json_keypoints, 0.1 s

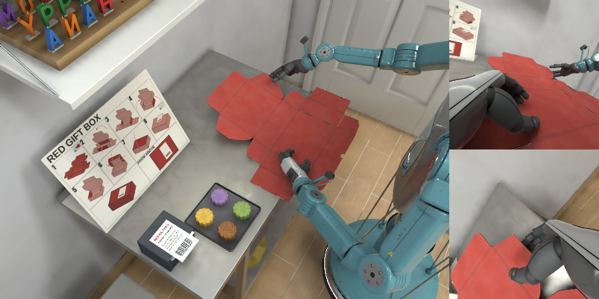R 686 -145 49, 35 91 -22, 59 -39 -71, 45, tips 15 17 124, 21 77 125, 4 76 125. L 439 102 17, 11 -86 -50, -98 -2 -18, 41, tips 17 -19 125, 21 -75 125, 4 -75 125. Base. Camera 205 906 1116, 33 -50 -80, -83 -55 0
{"right": {"points": [644.4, -254.1, 74.9, 666.8, -131.9, 71.8, 705.2, -157.4, 26.0], "thumb": [14.7, 16.8, 123.9], "index": [21.0, 77.3, 125.4], "middle": [4.2, 76.5, 125.3]}, "left": {"points": [426.1, 205.2, 76.7, 408.7, 101.3, 11.7, 468.9, 102.4, 22.5], "thumb": [17.2, -19.2, 124.6], "index": [21.2, -75.3, 125.4], "middle": [4.2, -75.5, 125.0]}, "base": [0.0, 0.0, 0.000]}

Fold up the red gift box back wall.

{"right": {"points": [639.3, -235.6, 85.4, 656.9, -112.6, 81.0, 698.7, -137.4, 37.5], "thumb": [14.8, 16.6, 123.9], "index": [21.0, 76.9, 124.6]}, "left": {"points": [425.2, 204.7, 71.9, 406.2, 101.2, 5.8, 469.3, 102.4, 16.9], "thumb": [8.7, -16.2, 124.6], "index": [21.3, -75.5, 125.5], "middle": [3.0, -75.5, 125.2]}, "base": [0.1, 0.0, 0.000]}
